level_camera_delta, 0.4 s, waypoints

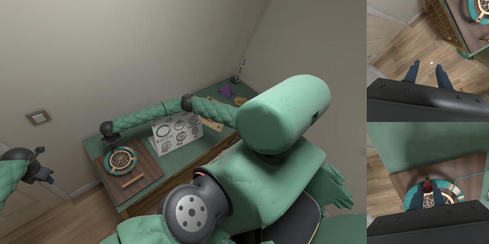R -301 1017 568, 0 100 0, 78 0 63, 23. L -498 844 275, 0 100 0, 98 0 -19, 42. Base. Camera 1130, 12 76 64, 99 -16 0

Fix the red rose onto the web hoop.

R500514500500500500477 L500500500 B500500500
